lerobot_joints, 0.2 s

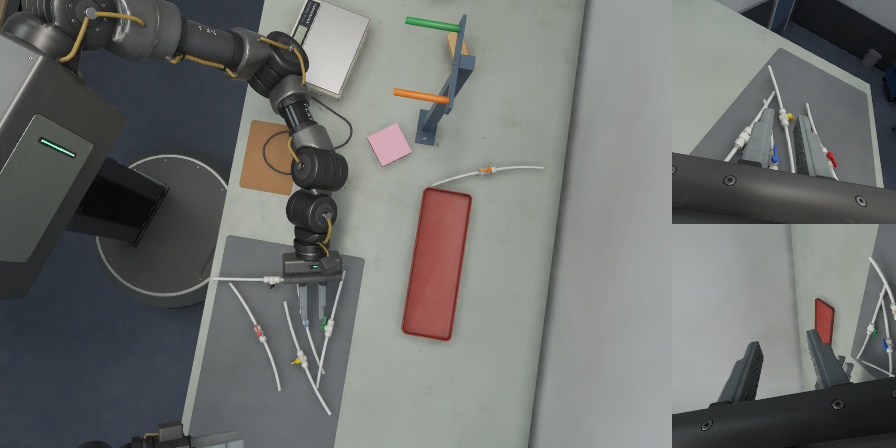R joints 40 54 -33 133 -47 -36 3, 553 -212 297, 78 50 -37, -31 -20 -93, 45. L joints 35 26 -45 99 -40 -15 -123, 570 16 125, 42 -82 -40, -85 -51 14, 22. Torso joints 797. Base. Camera 576 93 1175, -4 10 -99, 89 46 1
{"right_j1.pos": 40.4, "right_j2.pos": 54.0, "right_j3.pos": -32.7, "right_j4.pos": 133.2, "right_j5.pos": -47.3, "right_j6.pos": -36.5, "right_j7.pos": 2.9, "right_grip.pos": 41, "left_j1.pos": 35.0, "left_j2.pos": 26.5, "left_j3.pos": -45.1, "left_j4.pos": 98.9, "left_j5.pos": -39.5, "left_j6.pos": -15.1, "left_j7.pos": -123.4, "left_grip.pos": 20, "t1.pos": 796.9, "forward.pos": 0.0, "left.pos": 0.0, "turn_left.pos": 0.0}

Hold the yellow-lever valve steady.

{"right_j1.pos": 37.9, "right_j2.pos": 53.0, "right_j3.pos": -33.3, "right_j4.pos": 131.2, "right_j5.pos": -46.0, "right_j6.pos": -35.6, "right_j7.pos": 9.5, "right_grip.pos": 41, "left_j1.pos": 35.4, "left_j2.pos": 24.9, "left_j3.pos": -46.2, "left_j4.pos": 99.0, "left_j5.pos": -39.6, "left_j6.pos": -19.8, "left_j7.pos": -121.8, "left_grip.pos": 20, "t1.pos": 796.8, "forward.pos": 0.3, "left.pos": 0.0, "turn_left.pos": 0.0}
